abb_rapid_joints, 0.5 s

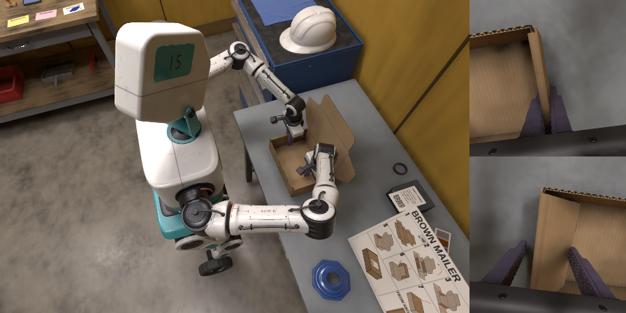R joints 98 23 -118 87 100 -65 59, 494 -121 824, 0 1 -100, 0 100 1, 76. L joints 87 25 -108 85 88 -71 62, 496 112 796, 2 0 -100, -1 100 0, 9. Torso joints 345. Base. Camera 107 -506 1928, 10 48 -87, 96 -29 -6
T_ROB_R: MoveAbsJ [98.2,23.4,-118.4,86.9,99.9,-65.4,59.4], vmax, fine, tool0;
T_ROB_R: g_MoveTo 76.1;
T_ROB_L: MoveAbsJ [87.3,24.6,-107.5,85.3,88.4,-70.7,61.8], vmax, fine, tool0;
T_ROB_L: g_MoveTo 8.9;
Set_torso [345.1];
Set_base [0.0,0.0,0.0];

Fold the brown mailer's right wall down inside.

T_ROB_R: MoveAbsJ [96.4,23.3,-119.4,85.3,99.2,-64.2,58.2], vmax, fine, tool0;
T_ROB_R: g_MoveTo 46.0;
T_ROB_L: MoveAbsJ [85.7,24.1,-108.2,83.6,88.3,-69.8,60.5], vmax, fine, tool0;
T_ROB_L: g_MoveTo 0.0;
Set_base [0.0,0.1,0.0];
